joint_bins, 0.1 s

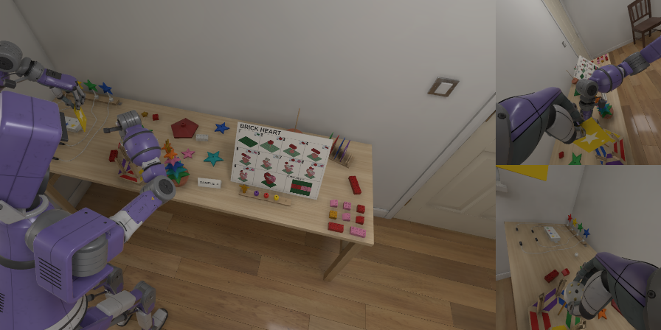R joints 85 0 -51 78 52 -78 13, 528 161 967, -18 13 -97, 66 75 -2, 34, tips 16 22 124, 23 72 125, 7 72 125, -10 43 56. L joints 147 65 -85 107 115 -80 -2, 441 204 1221, 0 0 -100, -64 77 0, 0, tips 15 -39 124, 24 -53 126, 6 -53 125, -10 -43 55. Torso joints 431. Base. Camera 5 -656 1909, 54 24 -80, 43 -90 2

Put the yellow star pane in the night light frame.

128 127 125 124 128 132 127 53 128 128 128 128 128 128 128 128 128 128 128 128 128 128 128 128 128 128 128 0 128 128 128 128 128 128 128 128 128 128 128 128 128 128 128 128
